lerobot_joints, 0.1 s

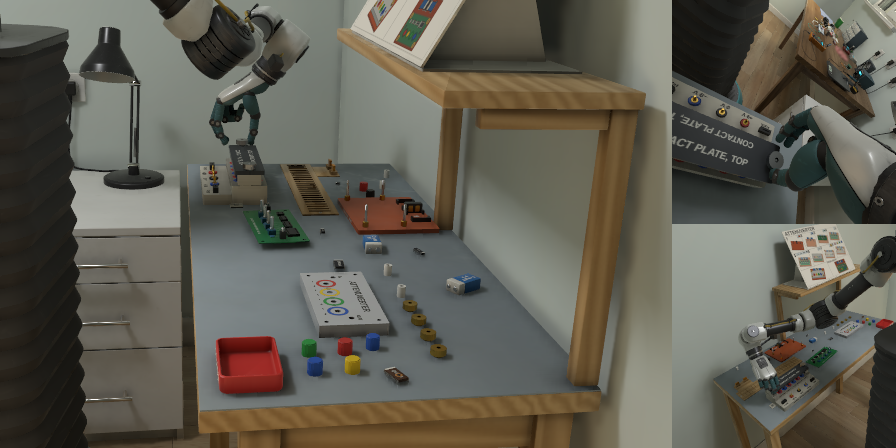R joints 13 42 81 78 -98 -92, 378 -406 81, 0 0 -100, 0 100 0, 36, tips 12 17 125, 24 68 126, 7 68 125, -10 40 66, -22 39 59. Torso joints 448. Base. Camera -1394 -603 474, 95 -1 -31, 0 -100 4
{"j1.pos": 12.8, "j2.pos": 42.3, "j3.pos": 80.6, "j4.pos": 78.2, "j5.pos": -98.1, "j6.pos": -91.7, "grip.pos": 38, "thumb_x.pos": 11.9, "thumb_y.pos": 17.0, "thumb_z.pos": 124.9, "index_x.pos": 23.7, "index_y.pos": 68.0, "index_z.pos": 125.8, "middle_x.pos": 6.6, "middle_y.pos": 68.3, "middle_z.pos": 125.4, "ring_x.pos": -10.0, "ring_y.pos": 40.0, "ring_z.pos": 65.8, "little_x.pos": -21.7, "little_y.pos": 38.6, "little_z.pos": 59.3, "t1.pos": 447.8, "forward.pos": 0.0, "left.pos": 0.0, "turn_left.pos": 0.0}

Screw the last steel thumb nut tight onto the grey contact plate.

{"j1.pos": 12.4, "j2.pos": 42.4, "j3.pos": 81.0, "j4.pos": 78.5, "j5.pos": -98.0, "j6.pos": -91.3, "grip.pos": 22, "thumb_x.pos": 18.9, "thumb_y.pos": 27.0, "thumb_z.pos": 123.9, "index_x.pos": 23.7, "index_y.pos": 67.9, "index_z.pos": 125.8, "middle_x.pos": 6.6, "middle_y.pos": 68.0, "middle_z.pos": 125.6, "ring_x.pos": -10.0, "ring_y.pos": 39.9, "ring_z.pos": 65.8, "little_x.pos": -21.3, "little_y.pos": 38.4, "little_z.pos": 58.9, "t1.pos": 447.8, "forward.pos": -0.1, "left.pos": 0.0, "turn_left.pos": 0.0}
